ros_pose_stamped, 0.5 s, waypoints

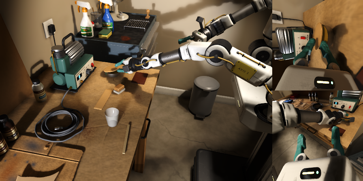R 427 -45 1105, 68 67 -29, 72 -69 10, 72. L 756 -18 949, 87 -25 -42, -41 12 -91, 13. Camera 449 905 1500, 18 -79 -59, -97 -24 2
right_pose: {position: {x: 0.4274, y: -0.0446, z: 1.1051}, orientation: {x: -0.728, y: -0.341, z: -0.562, w: 0.196}}
right_gripper: {position: 0.0720}
left_pose: {position: {x: 0.7556, y: -0.0179, z: 0.9492}, orientation: {x: -0.508, y: 0.673, z: -0.429, w: 0.324}}
left_gripper: {position: 0.0130}

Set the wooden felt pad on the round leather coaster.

right_pose: {position: {x: 0.4273, y: -0.0446, z: 1.1051}, orientation: {x: -0.727, y: -0.342, z: -0.562, w: 0.196}}
left_pose: {position: {x: 0.7362, y: -0.0096, z: 0.9503}, orientation: {x: -0.522, y: 0.663, z: -0.435, w: 0.315}}
left_gripper: {position: 0.0170}
